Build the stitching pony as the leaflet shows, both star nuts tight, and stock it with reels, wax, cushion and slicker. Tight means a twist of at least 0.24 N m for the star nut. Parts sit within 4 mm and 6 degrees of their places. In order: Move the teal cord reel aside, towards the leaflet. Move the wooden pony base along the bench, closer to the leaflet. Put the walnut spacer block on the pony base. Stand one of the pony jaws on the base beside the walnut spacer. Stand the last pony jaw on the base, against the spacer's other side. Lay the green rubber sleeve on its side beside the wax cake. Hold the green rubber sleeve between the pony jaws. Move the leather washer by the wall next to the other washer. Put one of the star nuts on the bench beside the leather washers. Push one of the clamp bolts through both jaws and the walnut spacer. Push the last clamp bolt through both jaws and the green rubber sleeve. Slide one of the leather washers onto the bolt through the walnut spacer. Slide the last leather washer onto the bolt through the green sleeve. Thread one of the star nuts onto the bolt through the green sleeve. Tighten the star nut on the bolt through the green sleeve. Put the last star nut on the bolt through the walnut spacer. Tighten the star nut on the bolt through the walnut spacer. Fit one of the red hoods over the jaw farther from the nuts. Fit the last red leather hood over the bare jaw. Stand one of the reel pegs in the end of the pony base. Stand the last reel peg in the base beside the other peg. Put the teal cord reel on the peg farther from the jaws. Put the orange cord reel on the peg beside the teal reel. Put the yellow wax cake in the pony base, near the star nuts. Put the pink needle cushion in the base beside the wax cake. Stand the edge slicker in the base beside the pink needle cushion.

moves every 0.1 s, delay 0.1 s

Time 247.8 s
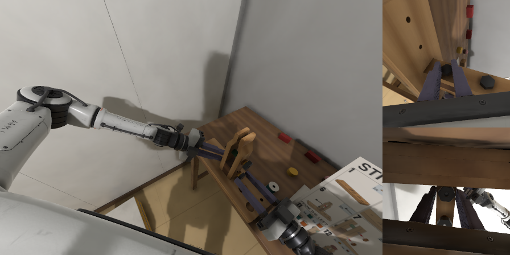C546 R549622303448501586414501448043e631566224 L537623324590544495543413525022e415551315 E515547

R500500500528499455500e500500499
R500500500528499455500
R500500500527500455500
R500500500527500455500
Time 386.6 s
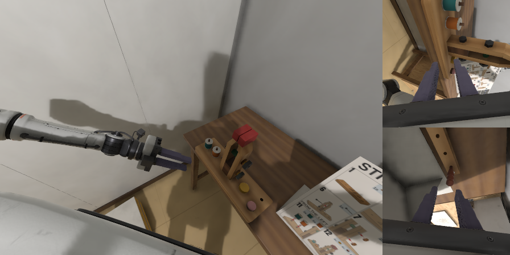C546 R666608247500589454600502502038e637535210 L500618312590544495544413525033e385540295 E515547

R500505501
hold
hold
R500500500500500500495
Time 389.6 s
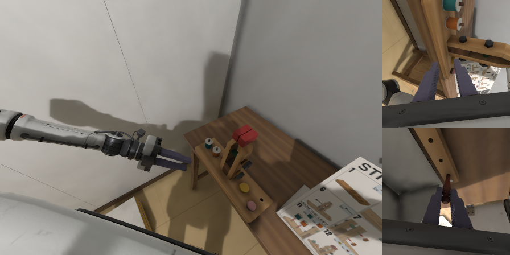C546 R666619246501587450600501502018e637536215 L500618312590544495544413525033e385540295 E515547

R485475518500503500500
R473485534499506500500
R466496545499507500500
R463502549500507500500
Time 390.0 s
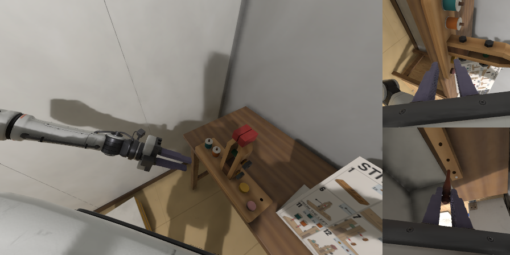C546 R660609254499587450600500498018e637534219 L500618312590544496544413525033e385540296 E515547

R462505549501507500500e490495542
R461505549501508501500
R461504550501508501500
R461505549501508500500
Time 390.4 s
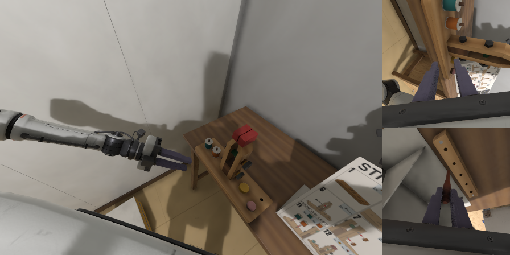C546 R643610276493587450599500486018e632532238 L500618312590544496544414525033e385540295 E515547

R459502547501508500500
R456498544501509500500
R452491538501510500500e480498529
R448485529501511500500e485491519
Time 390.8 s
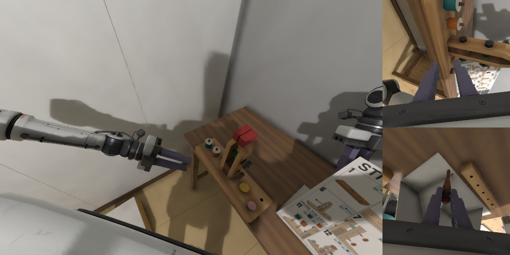C546 R625611297487587452597500474018e623535257 L500618312590544496544414525033e385540295 E515547

R445480514500511500500e495489504
R443481500500511501500e503489496
R443488487500509501500
R444498477499506501500
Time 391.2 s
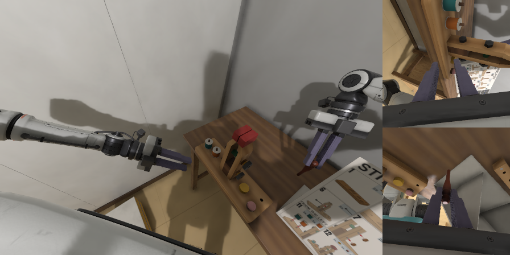C546 R600604304480587455591500459018e620531260 L500618312590544495544413525033e385540295 E515547

R446506471499504501500
R450512468e507500490
R457517470
R465519476500501502500
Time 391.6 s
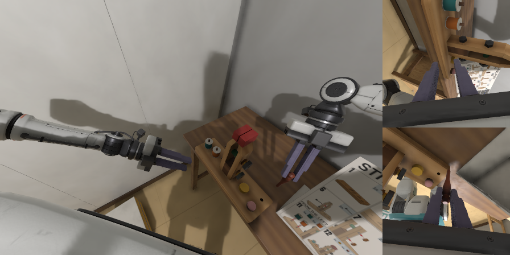C546 R577606292477587456588499453018e623530256 L500618312590544495544413525033e385540295 E515547

R480518486
R494515495
R500508499
hold
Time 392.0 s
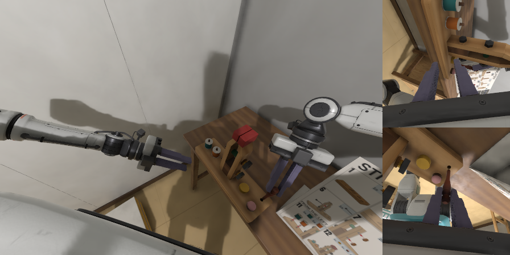C546 R567613286475586456588501452018e624533256 L500618312590544495544414525033e385540295 E515547

hold
hold
R500501500
hold
R500502500
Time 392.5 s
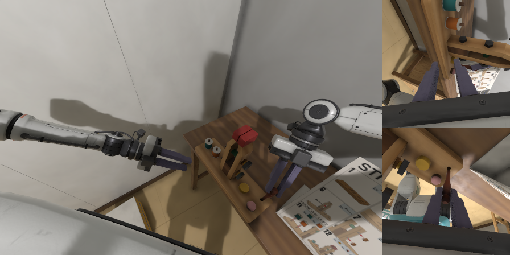C546 R567614285475586456588501452018e624533255 L500618312590544495544413525033e385540295 E515547

R500504500
R500505500
R501505500501500500500
R501505500
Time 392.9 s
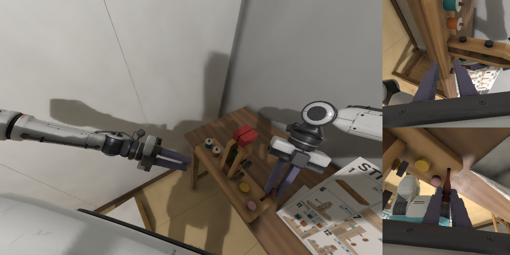C546 R567615285475586456588501452018e624534256 L500618312590544495544414525033e385540295 E515547

R500505499
R500505500
R500505500
R500505500
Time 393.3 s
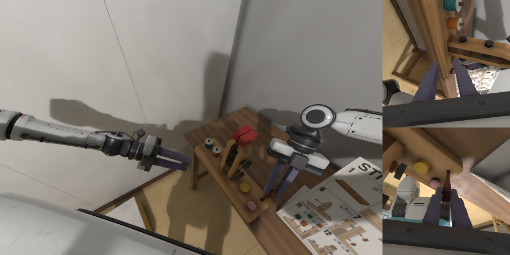C546 R567617285475587457588501452018e624535255 L500618312590544495544413525033e385540295 E515547

R500505500
R500505500
R500505500
R500504500
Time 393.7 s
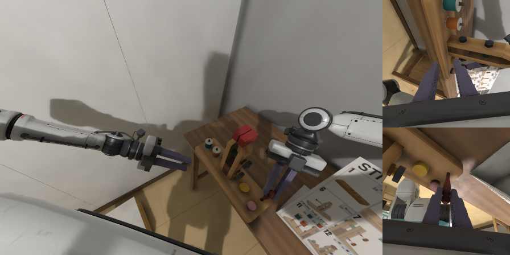C546 R567620285475587457588501452018e624536256 L500618312590544496544413525033e385540295 E515547

hold
R500501500
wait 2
R500501500500500500540
R500501500500500500540
R500501500500500500540
R500501500500500500540
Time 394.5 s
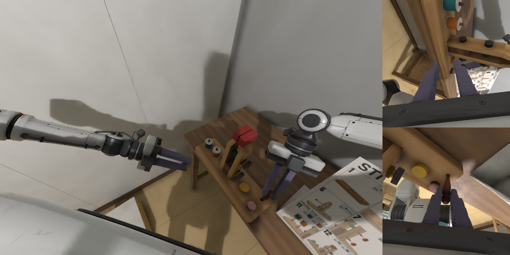C546 R567621285475587457588501452018e623537256 L500618312590544496544413525033e385540295 E515547

R500501500500500500540
R500500500500500500538
hold
hold
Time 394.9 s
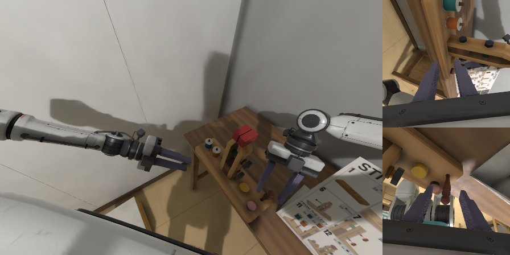C546 R567621285475587457588501452058e623537256 L500618312590544495544414525033e385540295 E515547

hold
hold
hold
hold
R500497501
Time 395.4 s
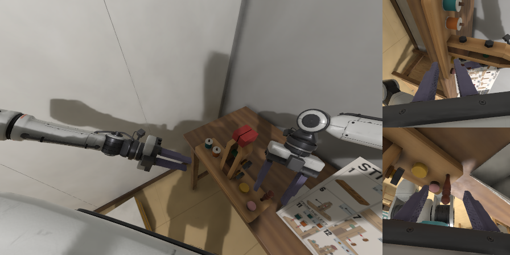C546 R567621285475587457588501452075e623537256 L500618312590544495544413525033e385540295 E515547

R502493504
R505484507
R509474509501500499500e501484497
R517470501504500498500
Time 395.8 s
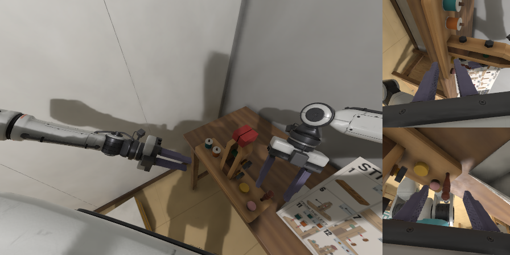C546 R569616287475587457588501452075e623535256 L500618312590544495544414525033e385540295 E515547

R527471485508500495500
R533474474511500494500
R534476470511500493500
R528480474509500494500
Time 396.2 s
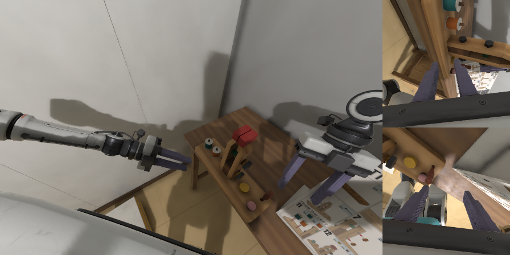C546 R581603281482593469588501452075e631528242 L500618312590544495544413525033e385540295 E515547

R519486482506499496500
R511493490503499498500
R505498496
hold
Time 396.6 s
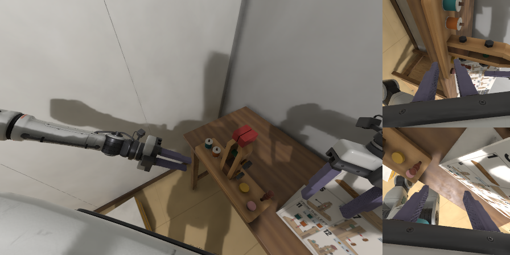C546 R588598274487597478588501453075e635528224 L500618312590544495544413525033e385540295 E515547

hold
hold
hold
hold
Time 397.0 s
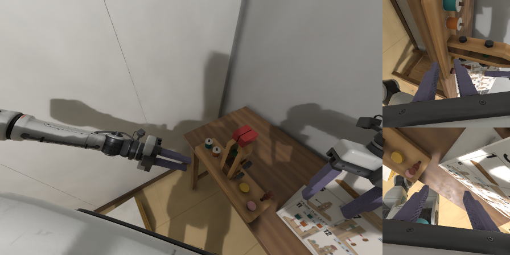C546 R588598274487597477588501453075e635528224 L500618312590544495544414525033e385540295 E515547

hold
hold
hold
hold
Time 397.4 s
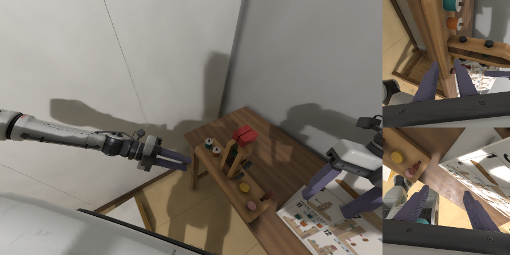C546 R588598274487597477588501453075e635528224 L500618312590544495544413525033e385540295 E515547

hold
hold
hold
hold
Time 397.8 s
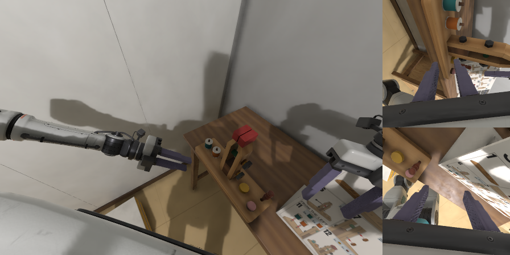C546 R588598274487597477588501453075e635528224 L500618312590544496544413525033e385540295 E515547

done
